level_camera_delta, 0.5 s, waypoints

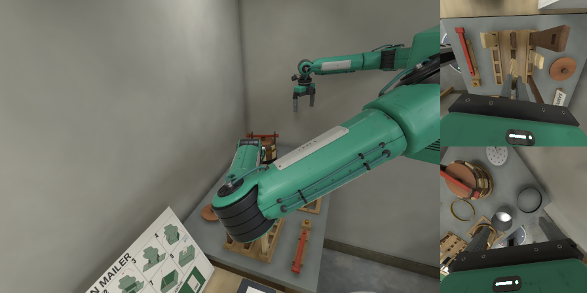R 407 427 1254, 1 100 1, 86 -1 50, 110. L 57 582 720, 0 100 0, -78 0 62, 10. Base. Camera 770, -5 44 90, 99 11 0

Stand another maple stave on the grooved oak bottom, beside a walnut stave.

R500501501500500500500 L554497578500603499490 B500500500
